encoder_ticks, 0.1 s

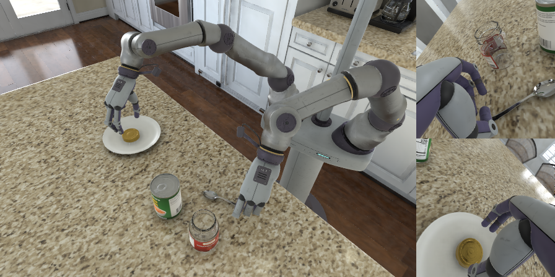R joints 15 39 43 -3 59 -27, 637 -486 76, 0 0 -100, 99 11 0, 72, tips 16 7 137, 27 95 138, 6 96 138, -11 31 88. L joints -32 50 74 -54 49 77, 658 -16 38, 0 -10 -99, -97 -26 3, 3, tips 17 -32 112, 25 -68 113, 6 -36 97, -11 -30 86. Camera 1035 133 666, -58 -42 -70, -59 81 1
2218,2495,2536,2009,2717,1739,72,16,7,137,27,95,138,6,96,138,-11,31,88,1683,2618,2884,1439,2601,2921,3,17,-32,112,25,-68,113,6,-36,97,-11,-30,86

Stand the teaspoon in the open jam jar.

2218,2495,2535,2010,2717,1739,72,16,7,137,27,95,138,5,96,138,-11,30,88,1659,2635,2871,1405,2659,2925,3,17,-33,113,25,-69,113,5,-36,98,-11,-30,87
